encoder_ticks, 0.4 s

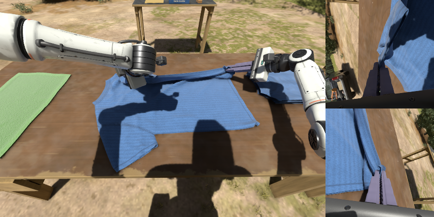R joints 58 29 -12 39 75 -66 -111, 748 -332 862, 65 54 -53, 73 -25 63, 3. L joints 106 16 -114 94 53 -90 25, 625 161 925, 68 44 -58, -49 -31 -81, 3. Torso joints 279. Base. Head 0 49. Camera 148 0 1245, 66 0 -75, 0 -100 0
2712,2377,1906,2496,2902,1299,786,3,3249,2234,745,3121,2647,1027,2330,3,279,0,0,2048,2048,2602

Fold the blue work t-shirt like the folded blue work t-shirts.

2737,2375,1896,2434,2916,1264,608,0,3182,2206,742,3117,2658,982,2432,0,279,0,0,2048,2048,2602
